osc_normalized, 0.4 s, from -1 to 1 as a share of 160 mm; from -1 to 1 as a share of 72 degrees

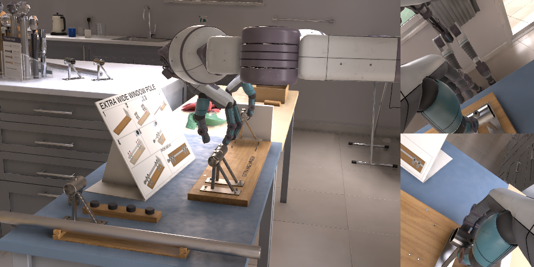R 693 -452 129, -25 2 -97, 97 2 -25, 28, tips 21 34 153, 34 82 155, 9 82 154. L 687 57 167, -4 -1 -100, 100 -1 -4, 37, tips 21 -29 153, 33 -86 155, 9 -86 155. Base. Camera 423 1382 533, 22 -94 -26, -97 -24 3

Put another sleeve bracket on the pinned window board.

[0.000, 0.007, -0.045, 0.000, 0.000, -0.007, 0.78, 0.000, 0.000, 0.000, 0.000, 0.000, 0.000, 0.000, 0.000, 0.000, 0.000, 0.000, 0.000, 0.000, 0.000, 0.000, 0.39, 0.000, 0.000, 0.000, 0.000, 0.000, 0.000, 0.000, 0.000, 0.000, 0.000, 0.000, 0.000]
